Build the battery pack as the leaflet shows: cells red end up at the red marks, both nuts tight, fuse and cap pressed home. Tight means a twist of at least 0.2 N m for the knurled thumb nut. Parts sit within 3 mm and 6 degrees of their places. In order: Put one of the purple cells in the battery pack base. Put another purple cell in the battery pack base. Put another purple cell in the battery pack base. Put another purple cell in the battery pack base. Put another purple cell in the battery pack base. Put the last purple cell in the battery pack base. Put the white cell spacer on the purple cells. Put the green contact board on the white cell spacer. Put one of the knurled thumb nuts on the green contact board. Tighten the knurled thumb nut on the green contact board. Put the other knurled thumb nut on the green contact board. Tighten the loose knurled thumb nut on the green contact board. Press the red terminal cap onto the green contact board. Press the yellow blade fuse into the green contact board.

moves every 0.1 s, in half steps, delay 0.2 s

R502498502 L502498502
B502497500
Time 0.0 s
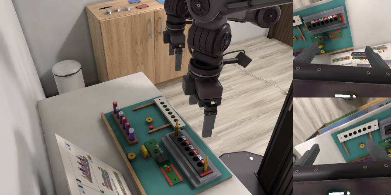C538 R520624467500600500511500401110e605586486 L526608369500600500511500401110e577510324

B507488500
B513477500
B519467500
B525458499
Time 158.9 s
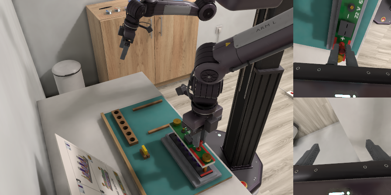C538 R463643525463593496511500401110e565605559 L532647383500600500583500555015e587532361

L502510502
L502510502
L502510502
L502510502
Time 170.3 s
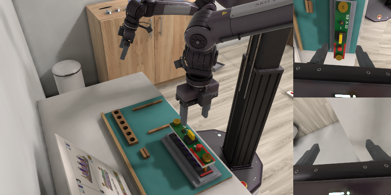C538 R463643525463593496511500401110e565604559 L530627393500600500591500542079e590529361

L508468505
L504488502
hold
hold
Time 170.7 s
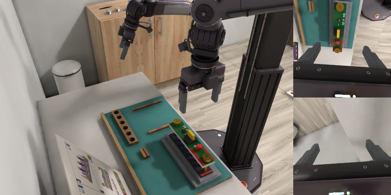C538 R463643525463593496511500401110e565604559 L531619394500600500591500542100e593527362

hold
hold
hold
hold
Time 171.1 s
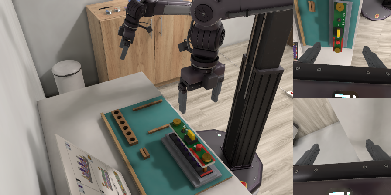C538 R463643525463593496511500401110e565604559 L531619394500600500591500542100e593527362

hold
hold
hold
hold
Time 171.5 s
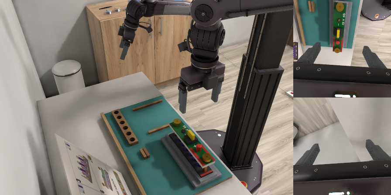C538 R463643525463593496511500401110e565604559 L531619394500600500591500542100e593527362

done
